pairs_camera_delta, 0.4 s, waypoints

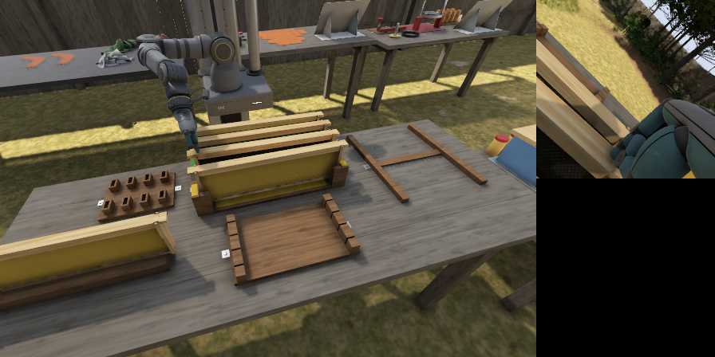R -209 -86 715, 12 82 56, 23 53 -82, 0, tips 18 37 67, 15 41 105, 5 36 63. Base. Camera 613, -3 -72 -69

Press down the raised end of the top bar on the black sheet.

position x=+1 y=+17 z=+21 rotation rx=+0.3 ry=-0.1 rz=+0.0 thumb thumb_x=+0 thumb_y=+0 thumb_z=+0 index index_x=+0 index_y=+0 index_z=+0 middle middle_x=+0 middle_y=+1 middle_z=+1 | base forward=+0 left=+0 turn_left=+0.0
